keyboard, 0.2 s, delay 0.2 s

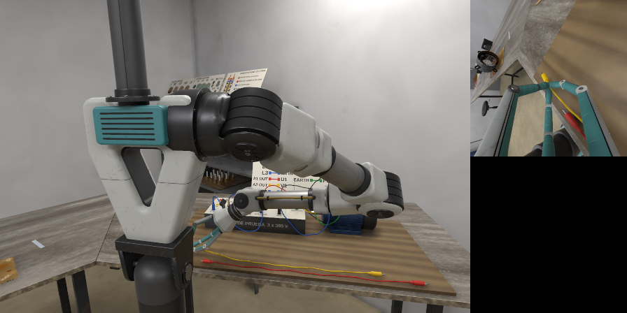R -172 506 890, -76 63 15, 62 78 -12, 0, tips 0 -4 200, 5 3 201, -6 3 201. Base. Camera 1461, -1 21 98, 100 3 0

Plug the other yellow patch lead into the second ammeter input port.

> z22 thumb 0 1 -1 index -3 -2 -1 middle 3 -1 -1
